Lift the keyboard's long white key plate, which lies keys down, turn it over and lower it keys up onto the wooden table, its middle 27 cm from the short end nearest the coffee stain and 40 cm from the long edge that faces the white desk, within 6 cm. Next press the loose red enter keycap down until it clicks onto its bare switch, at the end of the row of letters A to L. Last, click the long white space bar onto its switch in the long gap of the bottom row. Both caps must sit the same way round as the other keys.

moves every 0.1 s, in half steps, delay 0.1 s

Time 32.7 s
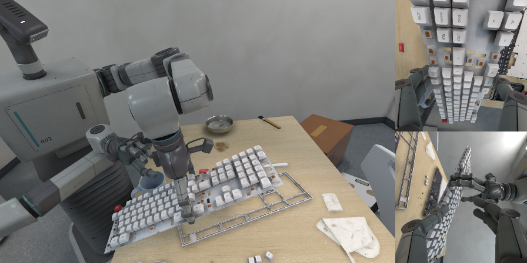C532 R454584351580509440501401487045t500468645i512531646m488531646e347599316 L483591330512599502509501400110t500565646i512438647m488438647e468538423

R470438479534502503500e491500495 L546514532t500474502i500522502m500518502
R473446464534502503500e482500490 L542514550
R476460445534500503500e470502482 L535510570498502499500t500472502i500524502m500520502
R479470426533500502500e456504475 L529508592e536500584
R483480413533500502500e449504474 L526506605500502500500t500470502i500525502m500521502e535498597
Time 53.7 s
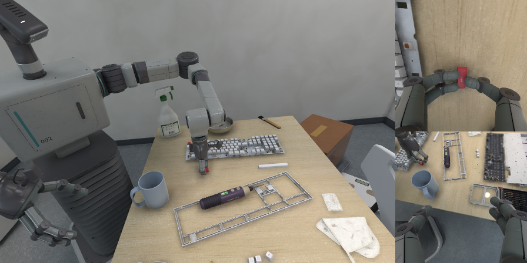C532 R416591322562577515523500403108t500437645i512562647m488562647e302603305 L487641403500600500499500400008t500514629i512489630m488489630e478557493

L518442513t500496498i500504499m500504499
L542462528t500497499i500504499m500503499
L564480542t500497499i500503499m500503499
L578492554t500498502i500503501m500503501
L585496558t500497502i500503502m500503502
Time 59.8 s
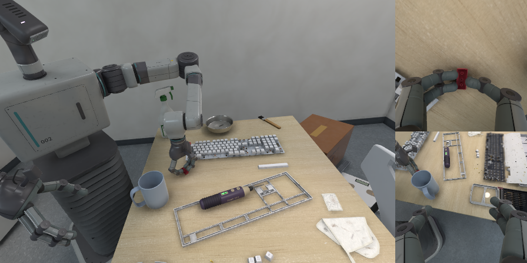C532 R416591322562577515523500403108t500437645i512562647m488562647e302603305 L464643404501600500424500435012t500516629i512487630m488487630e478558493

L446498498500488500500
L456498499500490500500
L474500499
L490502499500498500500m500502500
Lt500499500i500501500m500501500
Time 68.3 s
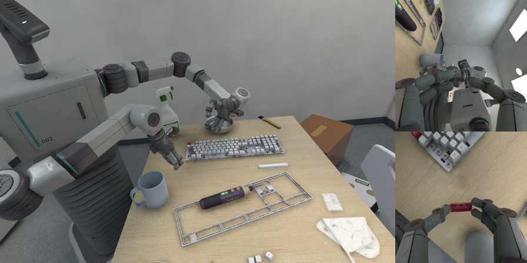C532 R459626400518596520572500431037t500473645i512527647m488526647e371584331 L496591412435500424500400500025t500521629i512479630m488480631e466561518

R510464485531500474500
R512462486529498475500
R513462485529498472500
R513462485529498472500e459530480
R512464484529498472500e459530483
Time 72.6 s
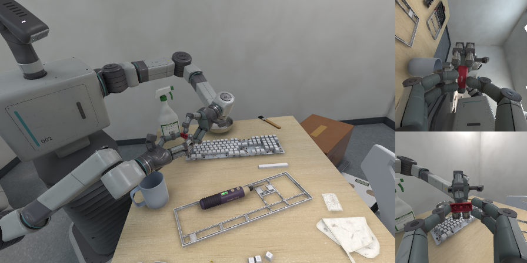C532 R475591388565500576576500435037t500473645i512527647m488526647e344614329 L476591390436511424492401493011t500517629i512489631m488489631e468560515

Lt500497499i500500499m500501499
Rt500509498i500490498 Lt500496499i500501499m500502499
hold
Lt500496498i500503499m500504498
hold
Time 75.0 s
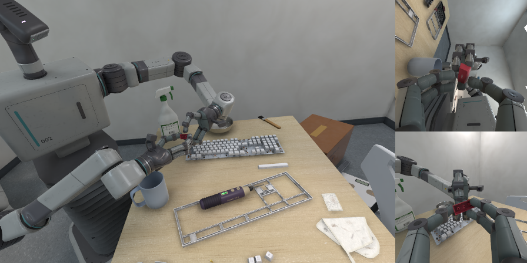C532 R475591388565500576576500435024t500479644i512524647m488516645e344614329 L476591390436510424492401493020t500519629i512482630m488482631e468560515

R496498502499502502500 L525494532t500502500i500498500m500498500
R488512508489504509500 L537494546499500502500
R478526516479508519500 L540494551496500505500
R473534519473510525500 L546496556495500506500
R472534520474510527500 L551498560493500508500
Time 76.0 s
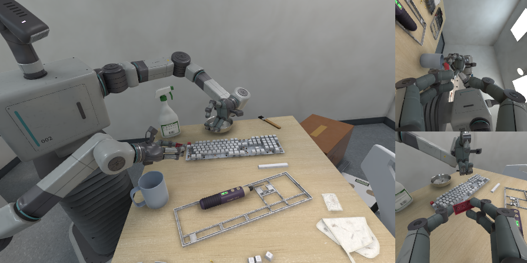C532 R467605394566543562568500427024t500479644i512524647m488516645e344608322 L496591412435500424500400500024t500521629i512480631m488480631e466561518

R474536520472510526500
R474536520474510527500
R476536522474510527500
R476536522472510526500
R476534522472510526500
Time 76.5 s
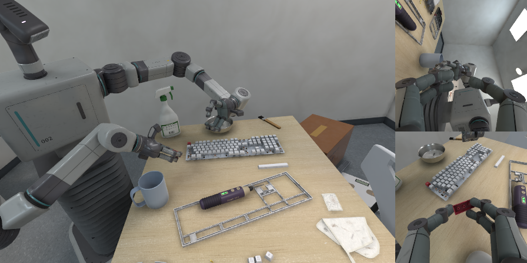C532 R461615399558570542561497421024t500479644i512524647m488516645e351604323 L496591412435500424500400500024t500521629i512480631m488480631e466561517

R476536522472510526500
R476538522472510526500
R477538520472510526500
R479536519476510524500e544478535
R483538514481508518500e530486529
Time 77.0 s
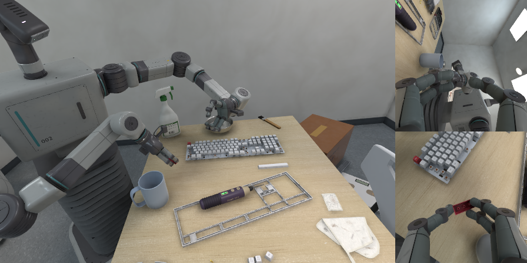C532 R456626403542589518555490417024t500479644i512524647m488516645e362599330 L496591412435500424500400500024t500521629i512480631m488480631e466561517

R488542511487506512500e517498523
R493544505e505508515
R496538502
R497530497
R497520500
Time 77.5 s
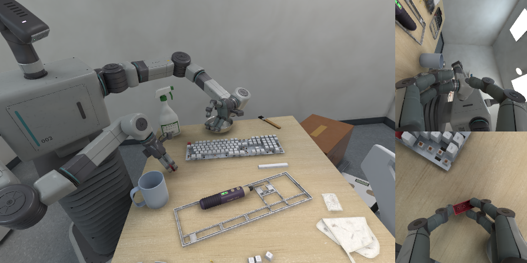C532 R453638405534594507552487416024t500479644i512524647m488516645e365599335 L496591412435500424500400500024t500521629i512480631m488480631e466561517

hold
hold
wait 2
Rt500504499i500492498
Rt500501500i500497499
R497498500t500499500i500501500m500501500
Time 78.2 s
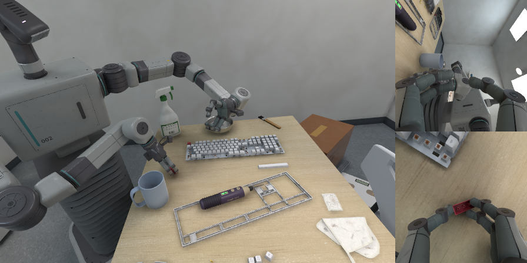C532 R453640405534594507553487416024t500479644i512524647m488516645e365600335 L496591412435500424500400500024t500521629i512480631m488480631e466561517

Rt500499500i500502500m500502500
Rt500498500i500502500m500503500
Rt500497500i500503500m500503500
Rt500493500i500505500m500508501
Rt500485501i500510500m500514502
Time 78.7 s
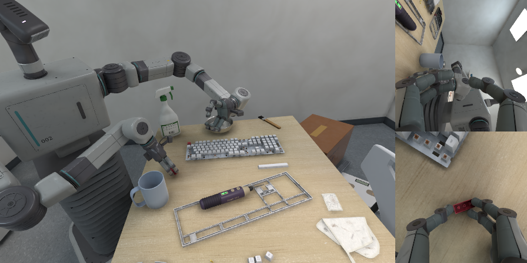C532 R453640405534594507553487416029t500477644i512527647m488519645e365600335 L496591412435500424500400500024t500521629i512480631m488480631e466561517

Rt500482501m500515502
Rt500482501m500511501
R497500500t500486500m500506500
Rt500489500
Rt500493500
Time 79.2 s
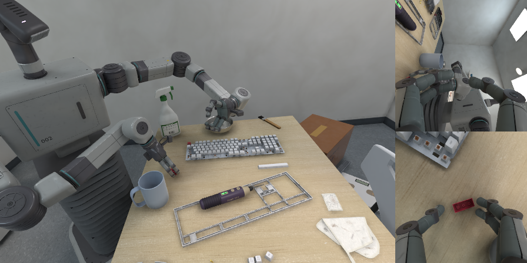C532 R453640405534594507552488416060t500459645i512536647m488535647e365600335 L496591412435500424500400500024t500521629i512480631m488480631e466561517

Rm500501500
Rt500497501
Rt500499501
Rt500500501
R497502500499498502500i500497500m500497500
R501498498495492509500t500504500
R504494498491486519500t500505500
R505492497490484523500m500499500
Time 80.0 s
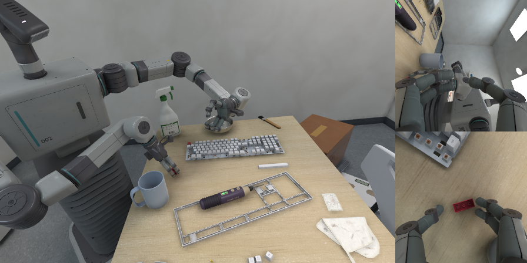C532 R454640405529595507556489418058t500459645i512534647m488534647e366599336 L496591412435500424500400500024t500521629i512480631m488480631e466561517

R506490500490484523500t500505500
R504494498493484520500t500503500i500497500m500497500
R501498498493486518500i500499500m500499500
R501502498494488516500t500501500m500501500
R503504500494490513500i500501500m500501500
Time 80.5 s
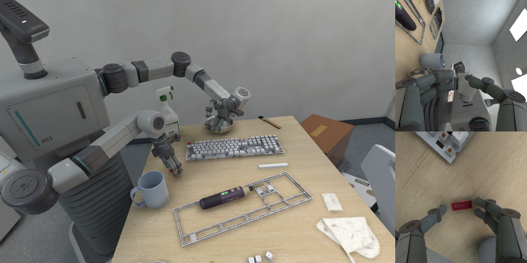C532 R455639405510599503568495427051t500465645i512533647m488532647e373593342 L496591412435500424500400500024t500521629i512480631m488480631e466561517

R504504498494490513500
R501504498495492512500
R500502500498494509500
hold
hold
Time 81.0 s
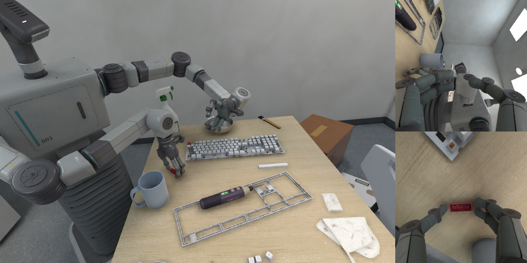C532 R456641404500600500573500432051t500465645i512533647m488533647e377589347 L496591412435500424500400500024t500521629i512480631m488480631e466561518

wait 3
Ri500500499
hold
R497498500
hold
Ri500500501
Rt500502500i500499501m500499500
R499498502t500504500i500498500m500497500
Rt500507499i500495499m500494499
R499498502t500511498i500492499m500491499
Rt500511498i500491499m500491499
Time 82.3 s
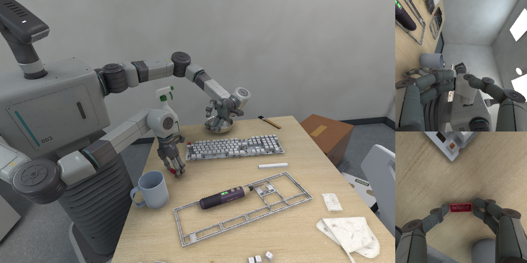C532 R456641405500600500573500432043t500470645i512530646m488529646e378589348 L496591412435500424500400500024t500521629i512480631m488480631e466561517

Rt500509498i500492499m500492499
Rt500509498i500492499m500491498
Rm500491498
Rt500510498
R497498500
hold
R497496500
R497482500
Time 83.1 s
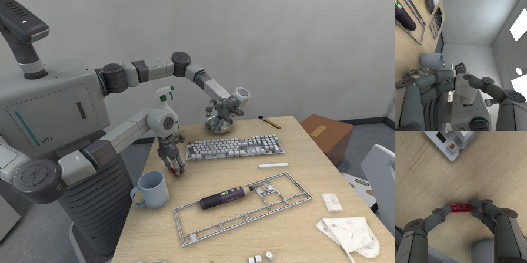C532 R456641405500600500573500432037t500473645i512527646m488527646e378589348 L496591412435500424500400500024t500521629i512480631m488480631e466561517

R497464500501500498500e507482495
R498454499504500495500
R502454494508500491500
R505460491516500485500
R509460487523500480500
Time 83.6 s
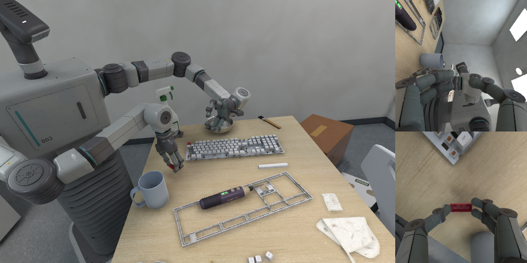C532 R456634404503600502573500432036t500473645i512527646m488527646e378587345 L496591412435500424500400500024t500521629i512480631m488480631e466561518

R509462484528498477500
R512460484529498475500
R513460482529500475500
R512462484529500475500
R511462481529500472500
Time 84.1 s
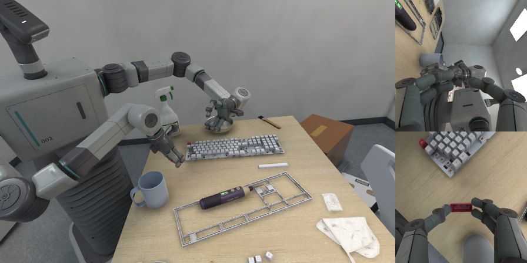C532 R460624401522594525574500433036t500473645i512527646m488527646e369592334 L496591412435500424500400500024t500521629i512480631m488480631e466561518

R510462482529498472500
R512462484531498474500e460528476
R513464485531498474500
R513464482528500474500
R512462484529500472500 L496496499
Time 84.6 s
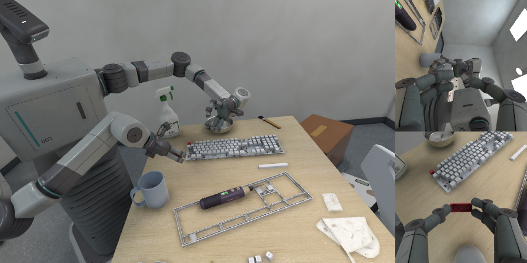C532 R464614397542577548575501434036t500473645i512527646m488527646e358600327 L496591412435500424500400500024t500521629i512480631m488480631e466561518

R512462484531498474500 L486496488
R513464485531498474500 L476496476
R513464485529500475500 L469496468
R513464485528500474500 L469498468
R513464485529500472500 L469498468
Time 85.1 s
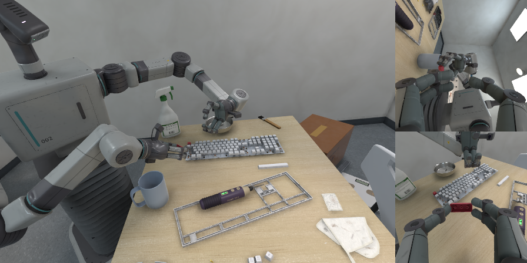C532 R469605393557550565575501434036t500473645i512527646m488527646e349609327 L493591408435500424500400500024t500521629i512480631m488480631e466561517

R513464485531498474500 L469498468
R513464485531498474500 L471496467
R513462485529500472500 L469496468
R513466485529500472500 L471496469
R512466486527500475500 L472496471
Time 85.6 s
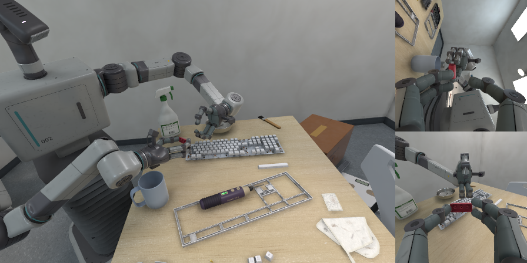C532 R473596390564518575576500435036t500473645i512527646m488527646e345616331 L485591400435500424500400500024t500521629i512480631m488480631e467561516

R508478491519500485500 L480496480
hold
R498496499501500498500
hold
R497496500
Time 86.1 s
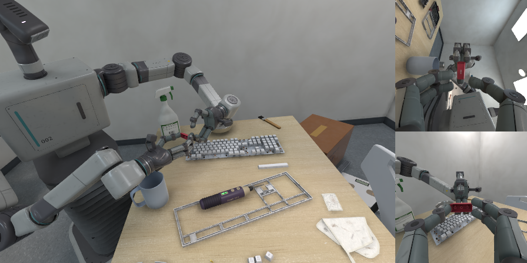C532 R475591388565500576576500435036t500473645i512527646m488527646e345620336 L482591396435500424500400500024t500521629i512480631m488480631e467561515

hold
hold
R496496502
hold
hold
R497496500
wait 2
L487496491503500500500
L476498482506500500500
L473498479
L477498480504500498500
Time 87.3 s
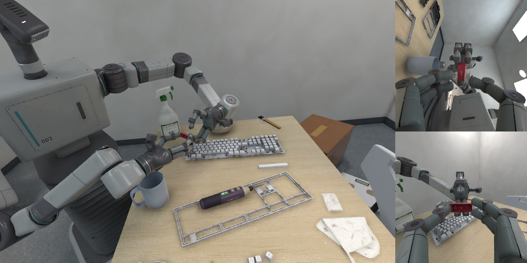C532 R475591388565500576576500435036t500473645i512527646m488527646e345620336 L480591394435501424500400498024t500521629i512480631m488480631e467561515

L482496484
L483496486
L486496488
L488496490
hold
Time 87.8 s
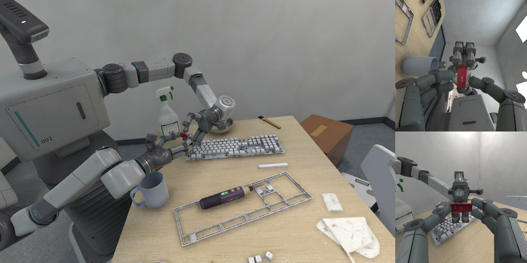C532 R475591388565500576576500435036t500473645i512527646m488527646e345620336 L476591390435503424499400496024t500521629i512480631m488480631e468562514

L494498498
hold
hold
Lt500496500i500503500m500503500
Lt500494500i500505500m500505500
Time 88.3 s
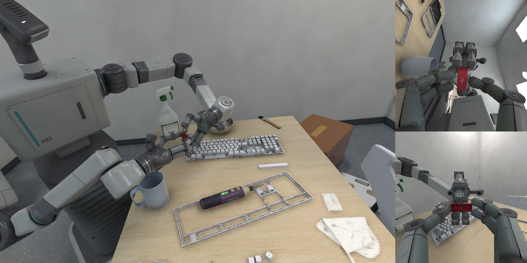C532 R475591388565500576576500435036t500473645i512527646m488527646e345620336 L475592389435503424499400496024t500521629i512480631m488480631e468562514

Li500505500m500505500
Lt500501500i500505500m500505500
Li500505500m500505500
Li500505500m500505500
L497496500i500505500m500505500
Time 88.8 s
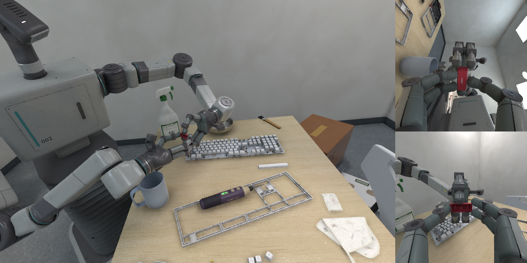C532 R475591388565500576576500435036t500473645i512527646m488527646e345620336 L475592389435503424499400496014t500518629i512487631m488487631e468562514

Lt500498499i500501499m500501499
Lt500496498i500501498m500501498
hold
Lt500496499i500503499m500503499
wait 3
Rt500508498i500494499m500494499
Rt500503500i500498500m500498500
Rt500499500i500501500m500501500
Rt500499500i500501500m500501500
Rt500498500i500502500m500502500
Rt500498500i500502500m500502500
Rt500494500i500506500m500505500
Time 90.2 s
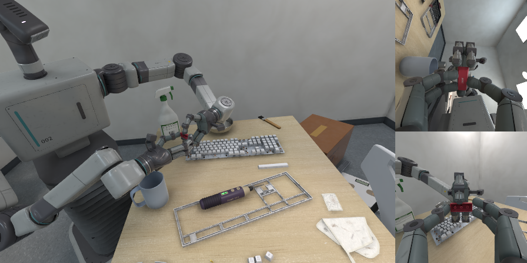C532 R475591388565500576576500435041t500471646i512529647m488529646e345620336 L475591389435503424499400497012t500517629i512488631m488489631e468562514

Ri500505500
hold
Rm500502500
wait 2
R479496479 L511498515503498500500
R460496457 L523500528507498498500
